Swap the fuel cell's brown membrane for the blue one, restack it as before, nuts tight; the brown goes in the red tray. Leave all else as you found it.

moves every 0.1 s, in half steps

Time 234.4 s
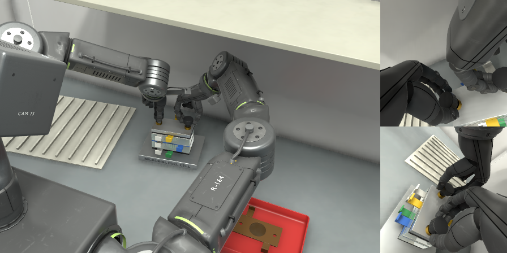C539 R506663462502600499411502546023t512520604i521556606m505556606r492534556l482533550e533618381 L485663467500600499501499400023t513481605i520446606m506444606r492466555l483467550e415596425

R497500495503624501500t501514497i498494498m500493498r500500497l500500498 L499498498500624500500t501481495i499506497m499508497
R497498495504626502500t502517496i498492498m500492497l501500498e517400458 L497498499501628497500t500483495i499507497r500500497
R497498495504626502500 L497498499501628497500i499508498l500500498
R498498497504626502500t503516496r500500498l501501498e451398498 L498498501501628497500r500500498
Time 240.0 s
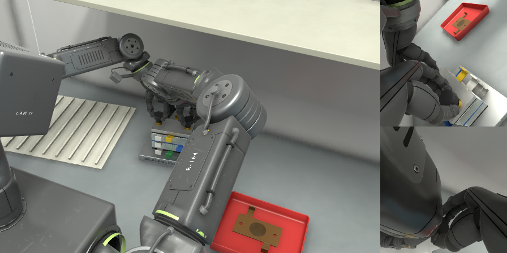C539 R506663462500600501578500562020t511522605i521555605m505555605r492534548l482535543e521597382 L485663467500600500409500541020t516478605i521445606m505445605r492466548l482466543e407621433

Rt505514496i498494498m500495498 L500496500t495486496i498508498m500504499
Rt502506499i499497499m500498499 Lt498494498i499504499m500502499
R497498499500498500500t500499500i501500500m500501500r500499501 L500498500500496500500t501500500i500499500m500500499r500501501l500501501
R497498499498468501500i501501500m500501500 L500498500500466500500t500501500i500499500m500499500
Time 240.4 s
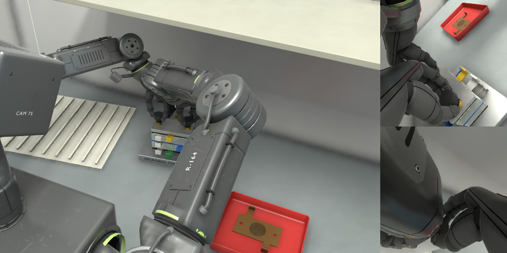C539 R506663462500600501578499562022t511522605i520556605m505556605r492535548l482535543e521597382 L485663467500600500409500540022t516479605i521444606m505445605r492465548l482465543e407621433

R497498499497428499500t500498500i500502500m500502500e567526473 L500498500501426502500t500502500i500498500m500498500e439470503
R499498498498394501500t500498500i500503500m500502500 L499498498501394502500t500502500i500498500m500497500
R500498496500380500500t500498500m500502500 L499498494500378500500t500503500i500498500m500497500
R501498495503374501500t500498500 L499496491500374496500t500502500e472404484
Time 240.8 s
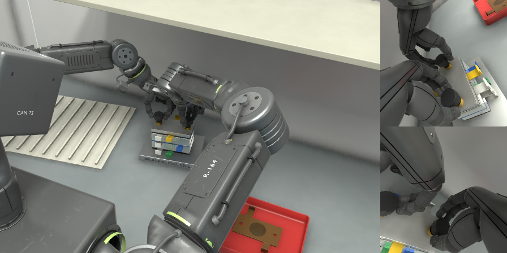C539 R505663462500600499539501592027t511519605i521559605m505559605r492534548l482535543e533601376 L485663468497600501401497490027t516482605i521441606m505442605r492466549l481466544e397614433

R501498495503372501500t501499500i500501500r500500501l500500501 L499496491500374496500t499500500i499498499r500500501l501500501e508396474
R503498498503372501500t501500500r500500503l500498502 L499498494500374496500t498499499i499499499r500500502l501502502e541400467
R504498500501374502500i499500500l500499504 L499498498501372497500t497499500r500499504l501501504
R503498501501374502500r500500503 L498498501501372497500i499500500m500499500r500500504e576460475
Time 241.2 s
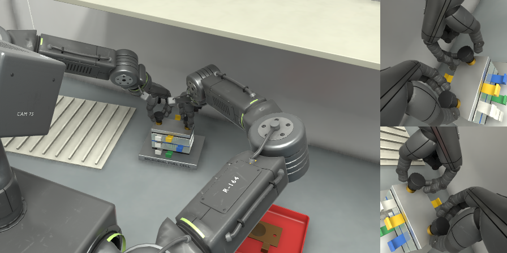C539 R505663462501600499467502594029t511518605i521560605m505560605r492534551l482533545e542610372 L485663467499600499432498427028t515481604i520440605m505441605r492466551l482467546e400597429

R502498499500372504500r499500503l500500503 L498496501502372499500e579496485
R499500498502376503500t501500500l501500503e441556557 L498496501502376499500i500501500l500500501
R496500498502382503500r500500502l500500501 L499498498503382501500r500500502l500500501
R495500496502404503500r500500502l500500501e398510568 L500498496503404501500l500500501
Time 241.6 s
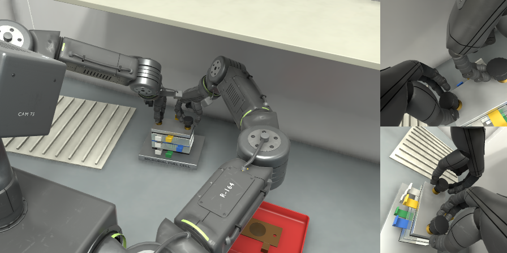C539 R506663462501600499413501549028t512518605i520559605m505560605r491534554l482533549e535621380 L485663467500600499497499400030t513483605i520440605m505440605r492466554l482467548e413596426

R495498496501440502500l500500501 L499498494501438502500t500498499l500500502
Rt500501500
R498496497502490499500r500500501
Lt500498500
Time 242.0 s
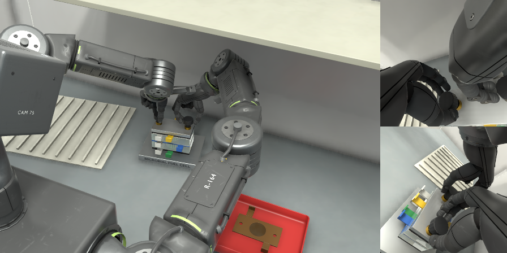C539 R506663462500600500403500525028t512519605i520559605m505560605r492534555l482533549e526621385 L485663467500600500524500403029t513482604i520440605m505440605r492466555l482467550e420597424

hold
hold
Rt500503500i500498500m500498500 Lt500500501i500502500m500501500
R498498497499508498500t500506500i500495500m500495500 L499500498500508500500t500501500i500504500m500504500
R498498497499540498500i500495500 L499500498500540500500i500504500
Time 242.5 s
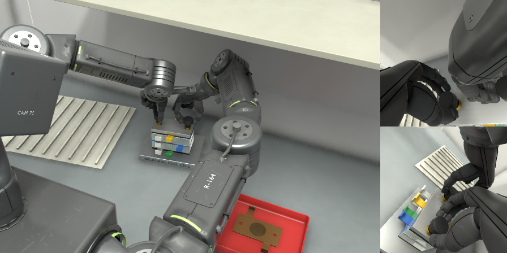C539 R506663462500600500403500525024t512521605i520558605m505558605r492534556l482533550e526621385 L485663467500600500523500403027t512482605i520442605m505441605r492466555l482467550e420597424

R498498497499578498500t500500499i500497500m500495500e580470447 L499500498499578498500i500504500m500504500
R497498495502606499500t501504499m500499500 L499498498499606498500i500504500m500504500e407516531
R497498495503620501500t501510498i499495499m500497499r500500499 L498496497499620498500i500504500m500499500
R497500495504626502500t502516496i498493498m500495498r500500497l500500498 L498498497500624500500t500497500i499501500m500501500
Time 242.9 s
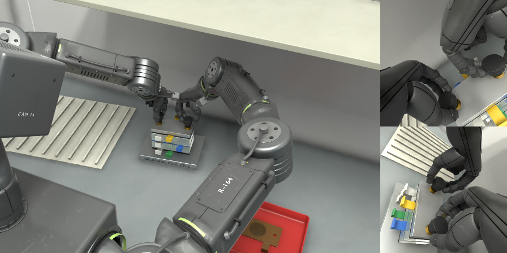C539 R506663462502600499429502570022t512521605i521556606m505556606r492534555l482533550e539613376 L485663467499600499471499404025t512482604i521445606m505445605r492466555l482467550e407598428

R495500496504626502500t502517495i498492497m500494497l501500498e485386474 L498498497501626497500t501491499i499503499m500503499r500500499l500500499
R495500496504626502500t503518495i498491497m500493497e453390495 L497498499501628497500t501486497i499506498m500506498r500500497l501500498
R498498497502626503500r500500498l501501498e446426510 L498498501501628497500t501486496i499508497m500508497
R499498498503628501500r500500498e452476525 L499498503501628497500t501486496i499509497m500509497l501500498
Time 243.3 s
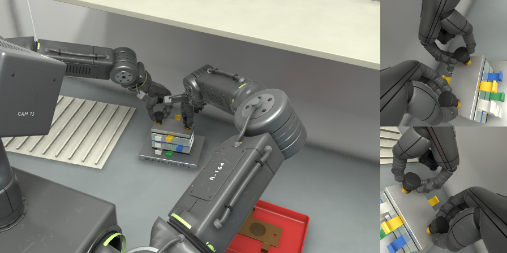C539 R506663462500600499494501600020t510523604i520556605m505556605r492534553l482533547e535596373 L485663467498600500414498448021t514479604i520445605m505444605r492466553l483467548e395607432

R498498501503630501500t505516496i499491498r500500498l500500498 L499498503500628496500t500486496r500500498l500500498
R498498501503630498500e440520548 L498498501498628497500r500500498
R498498501503626498500r500500498l500500498 L498498501498624497500t497485496m499506498r500500498l500500498e586556497
R497498499501592497500 L499498498498592497500
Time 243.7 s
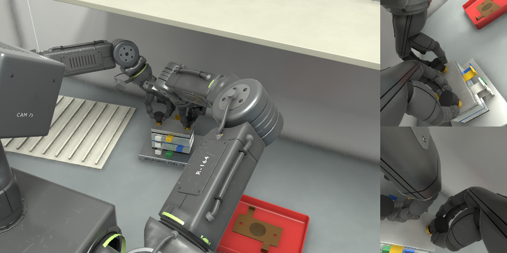C539 R506663462499600500563500578020t511522605i520556605m505555605r492533550l482534545e526597379 L485663467498600501402498519021t516479604i521445605m505446605r492466551l482467546e401619434

R497498499501552497500 L499496498498552497500t495486496r500500498l500499498
Rt505517495r500501498l500501498
hold
Lt495486496m500507497r500499498l500499499
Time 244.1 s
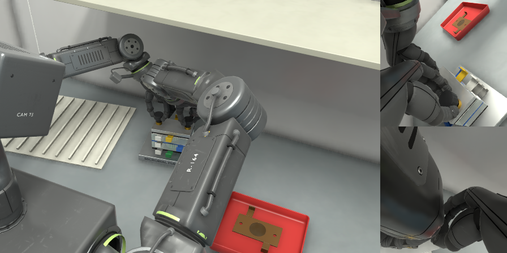C539 R506663462500600501578499562020t511523605i520556606m505555605r492534548l482535543e521598382 L485663467500600501409499540021t515479604i521445605m505445605r492466549l482466544e407621433

hold
Rt503509498i499495499m500496499 Lt497492498i499505499m500504498r500500499
R497498499498500501500t500501500i500499500m500499500 Lt500499500i500501500m500501500r500501501l500501501
R498498501498482501500t500499500i500501500m500501500 L501498502500480500500t500501500i500499500m500499500
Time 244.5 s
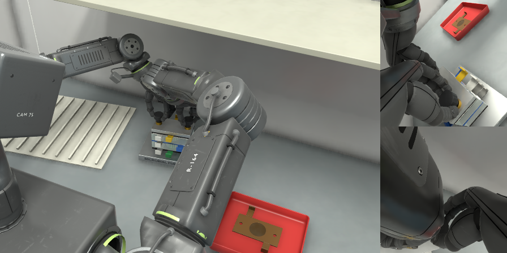C539 R506663462501600501578499562021t511522605i520556606m505556605r492534548l482535543e521598382 L485663467500600501409499541022t515479604i521444606m505444605r492466548l482466544e407621433

R497500499498442501500t500499500i500502500m500502500e553516479 L500498500500442500500t500502500i500499500m500499500
R497500499498406501500t501498500i500503500m500502500 L499498498498406501500t499502500i500498500m500498500
R498498497500384500500t501498500i500503500m500503500 L498498497499384498500m500498500e432436498
R501496495501376502500t500498500 L499498494499376498500i499500499
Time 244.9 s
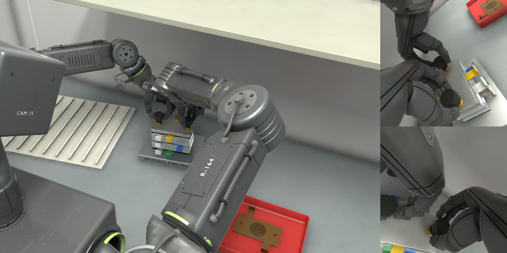C539 R505663462500600499545501589027t512519605i521559606m505558606r492534548l482535543e531600377 L485663468498600501400498497026t515481604i521442606m505443605r492466549l482467545e397616434

R501496495501374502500 L498498492501374497500t500499500i499499500m500498500r500500501
R502498496501372502500t500499500r500500502l500499502 L500498493501374497500t500499500i500499500m500498500
R503498498503372501500t501500500r500500503l500498504 L500498496501372497500t499499500i500499500r500500501l500500501
R504498500504372502500l500499504 L499498498501372497500r500500502e574436469
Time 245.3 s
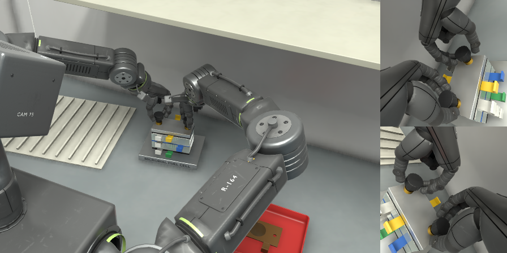C539 R505663462501600498473502596029t511518605i521560606m505560606r492534549l482534544e542609372 L485663467498600499427498432027t515481604i521441605m505441605r492466550l482467545e399600430

R503498501502372503500t501501500r500499505 L500496500501370497500l500500501
R501500497500374504500l500500501e451564551 L500496500503372498500t499500500l500500501e591490478
R496500498500376504500i499500500r500500504l500500501 L500496500503376501500t499500500r500500502l500500501
R495500496502390503500r500500502l500500501e392514574 L498498497503390501500l500500501e593512477
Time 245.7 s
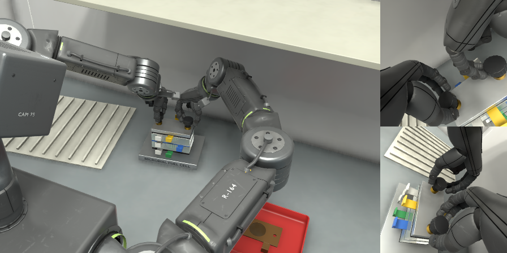C539 R506663462501600499416502554028t512519605i520560606m505560606r492533554l482533547e536621379 L485663467500600499491499400028t513481605i520441605m505441605r492466552l482467546e412595426

R494498497502426503500l500500501 L498498497501426502500l501500501
Rl501499503 Lr500500502l501500503
R497496495502488499500
L500498496500496500500
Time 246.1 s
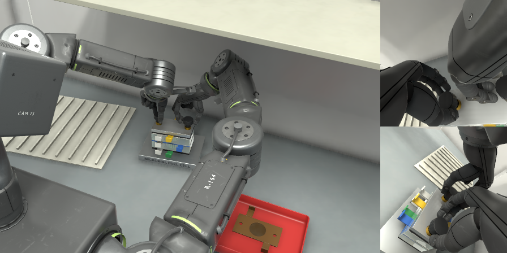C539 R506663462499600500403499525028t512519605i520560606m505560606r492533555l482533550e526621385 L485663467500600500523500403028t513482605i520441605m505441605r492467554l482467549e420596423

hold
hold
Rt500503500i500498500m500498500 Lt500499500i500501500m500501500r499500501l500500501
R498498497500508500500t500506500i500494500m500494500 L497498499500508500500t500495500i500505500m500505500
